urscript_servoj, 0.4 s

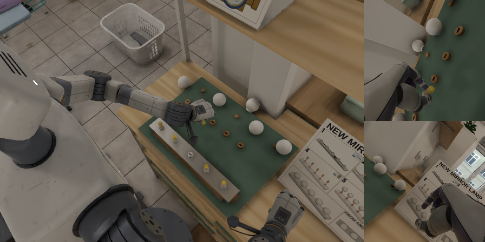R joints 15 85 -67 121 -51 -33 123, 442 -339 135, 46 10 -88, 86 19 47, 13, tips 15 27 124, 15 67 126, 6 44 74, -10 40 66, -21 39 59. L joints 37 26 -73 104 3 -80 47, 504 76 69, 11 31 -94, -94 33 0, 2, tips 15 -35 124, 16 -59 125, 7 -45 63, -10 -43 56, -22 -42 51. Torso joints 872. Base. Camera 135 -373 1022, 27 45 -85, 74 -67 -12
servoj([0.2704, 1.4802, -1.1666, 2.1059, -0.8913, -0.5769, 2.1479]) # right
rq_move(220) # right
set_thumb([0.015, 0.027, 0.124]) # right
set_index([0.015, 0.067, 0.126]) # right
set_middle([0.006, 0.044, 0.074]) # right
set_ring([-0.010, 0.040, 0.066]) # right
set_little([-0.021, 0.039, 0.059]) # right
servoj([0.6477, 0.4572, -1.2676, 1.8130, 0.0509, -1.4040, 0.8156]) # left
rq_move(250) # left
set_thumb([0.015, -0.035, 0.124]) # left
set_index([0.016, -0.059, 0.125]) # left
set_middle([0.007, -0.045, 0.063]) # left
set_ring([-0.010, -0.043, 0.056]) # left
set_little([-0.022, -0.042, 0.051]) # left
set_torso([0.872])
set_base([0.000, 0.000, 0.0000])

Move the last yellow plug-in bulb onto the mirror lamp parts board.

servoj([0.2715, 1.4786, -1.1665, 2.1066, -0.8872, -0.5773, 2.1426]) # right
set_little([-0.022, 0.039, 0.059]) # right
servoj([0.5738, 0.2643, -1.2844, 1.7140, -0.0941, -1.5908, 0.9817]) # left
rq_move(255) # left
set_thumb([0.016, -0.042, 0.122]) # left
set_index([0.017, -0.052, 0.123]) # left
set_ring([-0.011, -0.043, 0.056]) # left
set_little([-0.021, -0.042, 0.051]) # left
set_base([0.000, 0.000, -0.0002])
